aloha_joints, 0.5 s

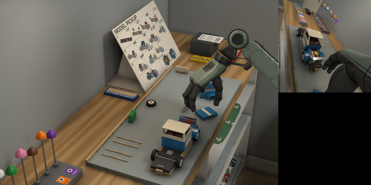R joints -3 -7 131 28 -97 -40, 432 125 98, 0 0 -100, 60 80 0, 75, tips 19 9 149, 31 103 150, 8 103 150, -13 48 79. Torso joints 683. Camera -189 1366 937, 51 -70 -50, -81 -59 -2
[-0.050, -0.122, 2.284, 0.486, -1.693, -0.699, 0.65, 0.019, 0.009, 0.149, 0.031, 0.103, 0.150, 0.008, 0.103, 0.150, -0.013, 0.048, 0.079, 0.683]

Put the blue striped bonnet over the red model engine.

[0.123, -0.058, 2.137, 0.619, -1.788, -1.008, 0.65, 0.020, 0.008, 0.149, 0.031, 0.103, 0.150, 0.008, 0.103, 0.150, -0.013, 0.048, 0.079, 0.683]
